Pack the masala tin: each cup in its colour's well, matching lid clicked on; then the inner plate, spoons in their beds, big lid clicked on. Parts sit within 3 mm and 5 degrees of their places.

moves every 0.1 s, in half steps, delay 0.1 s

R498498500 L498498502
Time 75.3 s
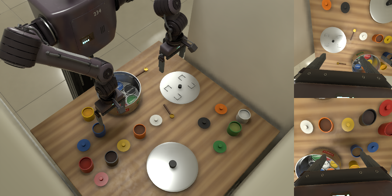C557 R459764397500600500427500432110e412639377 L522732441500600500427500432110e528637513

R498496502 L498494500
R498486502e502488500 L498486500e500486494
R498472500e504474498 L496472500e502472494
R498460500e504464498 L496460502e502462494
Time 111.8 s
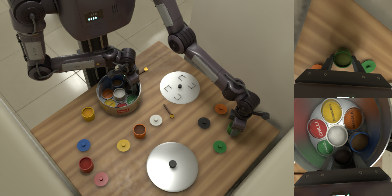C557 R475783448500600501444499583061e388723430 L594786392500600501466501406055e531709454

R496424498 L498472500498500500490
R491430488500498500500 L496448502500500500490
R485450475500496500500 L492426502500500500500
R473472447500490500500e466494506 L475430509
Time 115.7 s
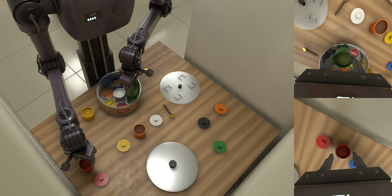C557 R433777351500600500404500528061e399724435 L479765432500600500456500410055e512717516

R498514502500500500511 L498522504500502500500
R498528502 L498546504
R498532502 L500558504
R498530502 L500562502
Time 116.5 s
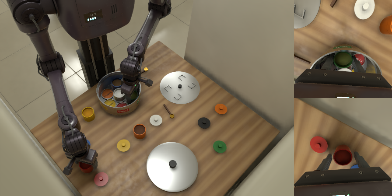C557 R433786351500600500404500528072e399724435 L479784433500600500456500410055e511717516

L498510502
R500500504
hold
hold
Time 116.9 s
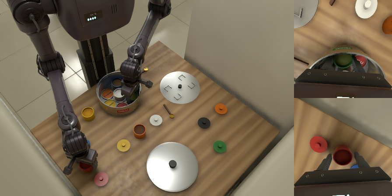C557 R433786352500600500404500528072e399724435 L479785433500600500456500410055e511717516

R498498502500500500460 L500500500500500500510
R500498502500500500460 L500498500500500500506
R500498502500500500460
L498496502
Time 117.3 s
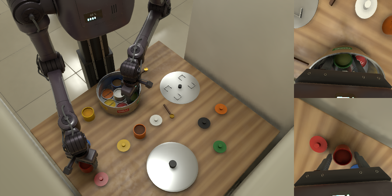C557 R433786352500600500404500528072e399724435 L479785433500600501456501410065e511717516

L498486502
R500498502500500500460 L500472502
R500492502500500500490 L500446504
R500480502500500500490 L500428502
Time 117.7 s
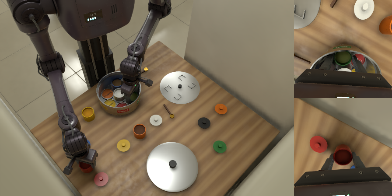C557 R433786352500600501404500528055e399724435 L479778433500600500455500410061e512717516

R498456502500500500490 L508432496
R500434504 L519446487
R505432512 L542464470
R511442525500498500500 L563480454e447514479
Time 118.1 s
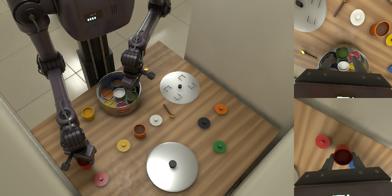C557 R433774353500600500404500528055e399724436 L484766429500600500455500410061e509718515

R525458555500496500500 L575492446
R537470582500494500500 L579496443
R543480594500494500500 L581498441
R546486598500492500500 L581498441
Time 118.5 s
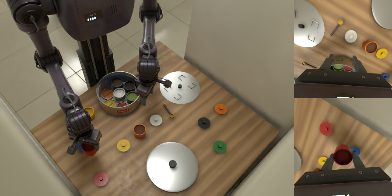C557 R441767368500600500403500524055e393723444 L501765416499600501455500410061e498721505

R546490598502492500500 L581498441
R546490598502492500500 L575496446
R546490598500492500500 L558498459
R546490598500490500500e468492500 L538498472
